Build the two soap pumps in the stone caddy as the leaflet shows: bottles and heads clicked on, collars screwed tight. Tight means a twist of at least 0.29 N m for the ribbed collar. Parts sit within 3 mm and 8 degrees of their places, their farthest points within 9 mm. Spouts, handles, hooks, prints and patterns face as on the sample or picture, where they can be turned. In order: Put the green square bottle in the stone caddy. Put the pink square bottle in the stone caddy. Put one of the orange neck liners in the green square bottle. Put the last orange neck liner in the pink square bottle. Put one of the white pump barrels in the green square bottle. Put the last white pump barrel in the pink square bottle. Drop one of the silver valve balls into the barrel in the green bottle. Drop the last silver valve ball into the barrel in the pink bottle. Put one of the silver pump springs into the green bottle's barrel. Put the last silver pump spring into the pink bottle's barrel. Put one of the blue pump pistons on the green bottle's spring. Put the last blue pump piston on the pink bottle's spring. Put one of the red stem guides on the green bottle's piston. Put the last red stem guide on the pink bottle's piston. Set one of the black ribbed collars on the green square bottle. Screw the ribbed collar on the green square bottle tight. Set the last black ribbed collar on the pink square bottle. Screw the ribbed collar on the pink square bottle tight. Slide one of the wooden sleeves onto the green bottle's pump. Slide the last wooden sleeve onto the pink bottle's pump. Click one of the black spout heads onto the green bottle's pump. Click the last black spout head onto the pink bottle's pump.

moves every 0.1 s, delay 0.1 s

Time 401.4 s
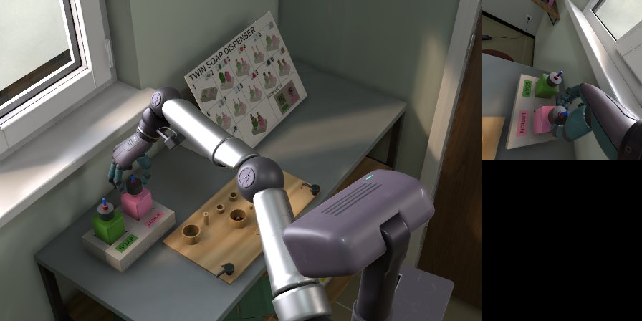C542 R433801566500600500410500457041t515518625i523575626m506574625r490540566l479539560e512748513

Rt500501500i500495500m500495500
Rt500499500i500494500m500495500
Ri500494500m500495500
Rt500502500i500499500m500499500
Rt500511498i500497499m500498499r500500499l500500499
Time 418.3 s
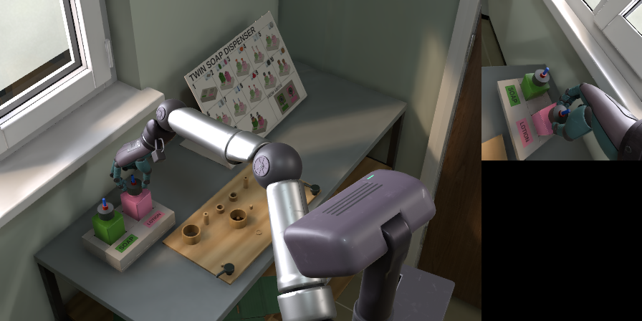C542 R433802567501600500400501506032t515522624i524570625m506569625r490540560l479540555e520732506

R501503499500540500500l500501498
R501503499500537500500
R500503499500534500500r499501499l500501498
R500503499500532500500
R500503499501531499500
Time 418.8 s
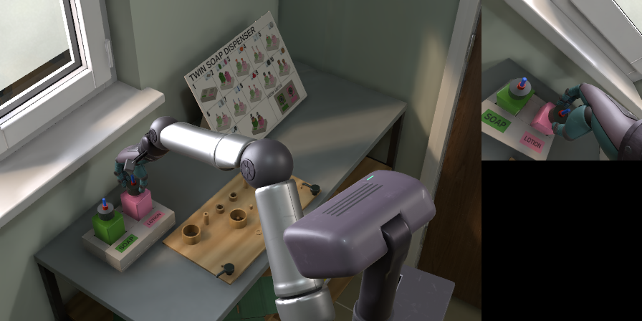C542 R433802567500600499420500559032t515522624i524569625m506569625r490541557l478541552e513719492

R500503499500530499500i498491498r500501499
R500503499500530499500
R500503499500531500500
R500503499501532500500
R500503499501534499500
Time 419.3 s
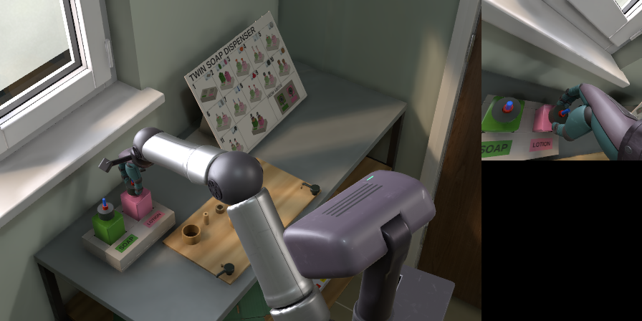C542 R433802567500600499453501588032t515522624i523569625m506569625r490542556l478542551e498716479

R500503498500536499500e460515476
R500503498500538499500
R500504498500540500500
R500504498500538499500
R500504499500531499500
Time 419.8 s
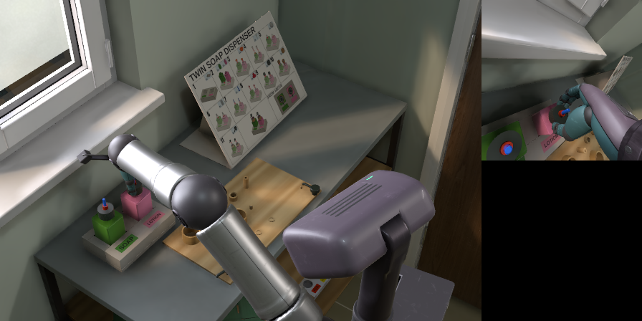C542 R433802567499600499504501600032t514522624i523569625m506569625r490542556l478542551e482722470

R500504499500521499500
hold
R500504499500505500500
hold
hold
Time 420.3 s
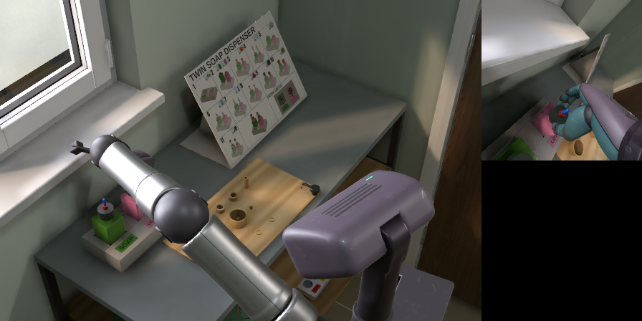C542 R433802567499600500533500594032t514522624i523569625m506569625r490542556l478542551e476728469

hold
R501500500500500500500
Rt504519495r500501499
R501500500
hold
R501499500
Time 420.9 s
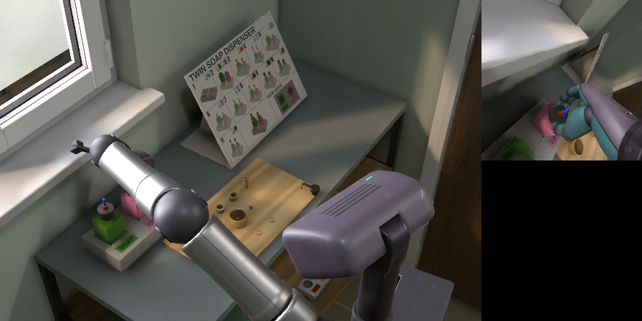C542 R434802567499600500534500594032t515522624i523569625m506569625r490543556l478542551e476728469

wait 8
Rt501511498i499495499m500496499
Rt500501500i500499500m500499500
Rt500498500i500502500m500502500
Rt500496500i500504500m500504500
Rt500494500i500508500m500509500r500499502l500499501
Rt500494500i500507500r500498504l500499503
Rt500497500r500498507l501498506
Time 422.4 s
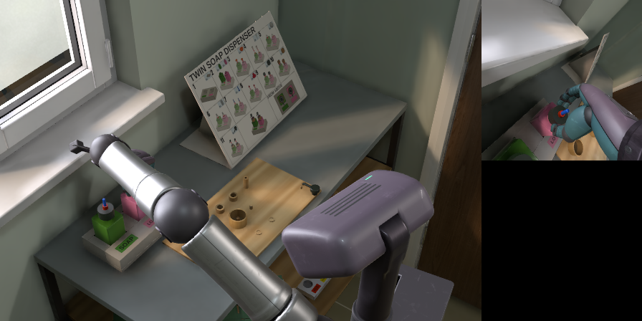C542 R434802567499600500533500594041t515518624i523574625m506574625r490543556l478542551e476728469

Rl500499504
R501500499500496500500t500501500
R500502498500487500500r500500502l500500502
R499502498499474500500r500500502
R500500499499458500500r500500502
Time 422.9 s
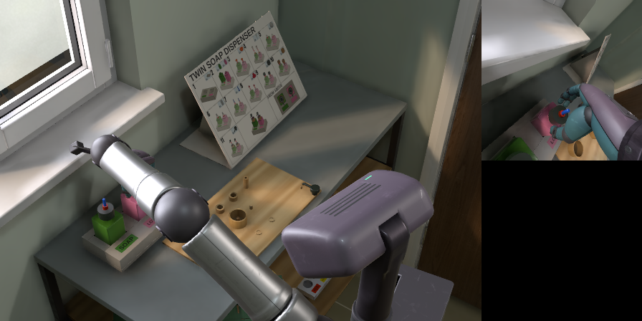C542 R433803567499600500529500596049t515515624i524578625m506579625r490541563l478540556e477727468

R501498500500448500500r500500502l500500502
R501496500500444500500
R501496500501446501500
R501496501501448501500l501500501
R501496501501450501500
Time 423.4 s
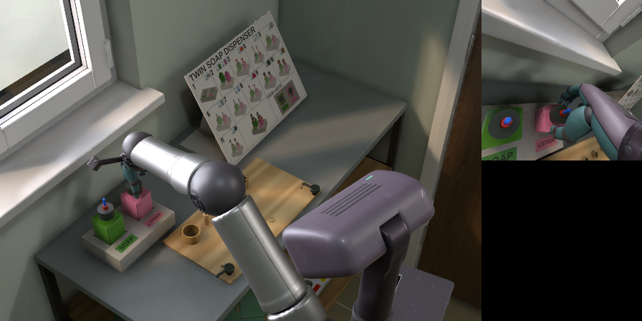C542 R433803566501600499460502592048t515515624i523578625m506579625r490541565l478540559e495717477

R501496501500449501500l501499501
R502497500499446502500
R503499500499440502500
R503499500499436502500
R502498499499435502500
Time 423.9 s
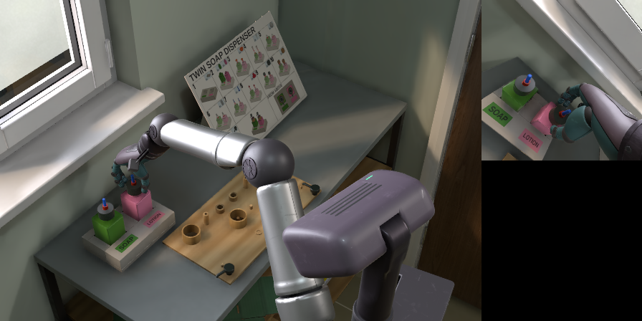C542 R433802567502600500407502538048t515515624i523578625m506579625r490540566l479539560e517723498

R502498499499441502500
R501499499499454502500
R501500499499470501500
R501500498499484500500
hold
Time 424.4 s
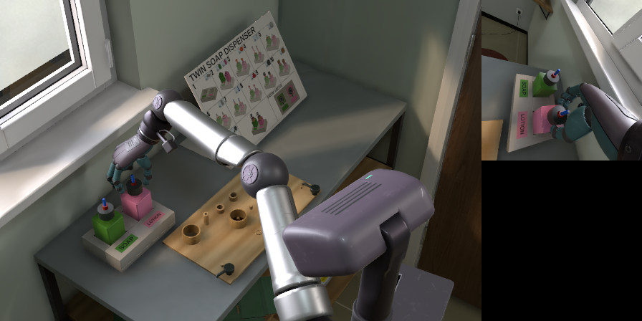C542 R433802567500600500407500462048t515515624i523578625m506579625r490540566l479539560e513746512

hold
hold
hold
R501499498t500505500i500495500m500495500
hold
